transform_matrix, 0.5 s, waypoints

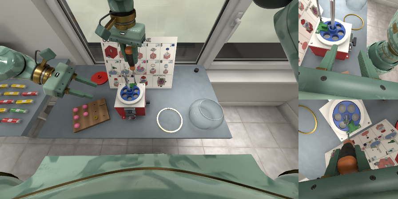R 497 70 296, 1 1 -100, 32 95 1, 29. L 389 226 235, -2 -80 -60, -100 2 0, 46. Base. Head 0 60. Camera 157 0 557, 50 0 -86, -1 -100 0
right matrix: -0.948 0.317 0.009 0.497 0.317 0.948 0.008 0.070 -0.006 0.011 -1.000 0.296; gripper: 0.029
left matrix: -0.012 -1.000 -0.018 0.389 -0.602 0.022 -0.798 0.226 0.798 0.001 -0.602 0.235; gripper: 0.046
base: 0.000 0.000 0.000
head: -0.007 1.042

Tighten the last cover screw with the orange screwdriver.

right matrix: -0.833 -0.553 0.000 0.497 -0.553 0.833 0.004 0.068 -0.002 0.004 -1.000 0.300; gripper: 0.019
left matrix: -0.014 -1.000 -0.017 0.389 -0.603 0.022 -0.797 0.225 0.797 -0.001 -0.604 0.235
